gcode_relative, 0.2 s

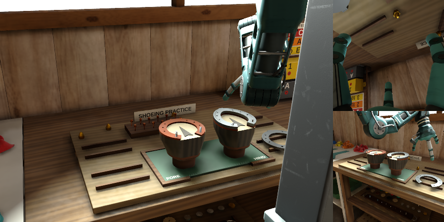R 485 -244 1039, 51 -9 -86, 75 54 39, 148, tips 0 -85 153, 74 42 153, -73 42 153. Base. Camera -417 442 1417, 85 -36 -38, -39 -92 0

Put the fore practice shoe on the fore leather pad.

G91 G1 X5.4 Y-21.7 Z-20.6 A7.1 B-3.5 C-17.5 S147.8
